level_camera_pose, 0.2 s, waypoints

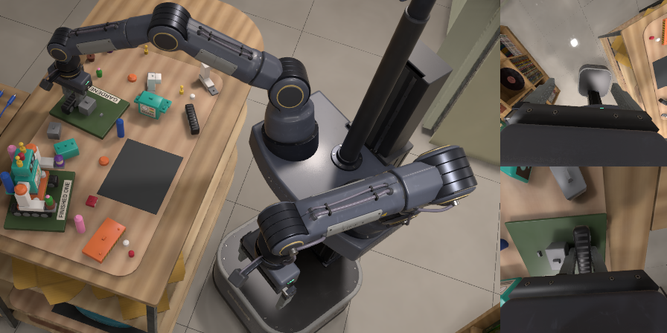R -338 1346 1067, 0 100 0, -91 0 42, 28. L 163 1046 420, 0 100 0, -61 0 79, 110. Base. Camera 2237, 11 83 54, 99 -13 0
R415836517500600500409500542028 L541762355500600500439500579110 B500500500

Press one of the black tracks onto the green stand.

R416837517500600500409500542040
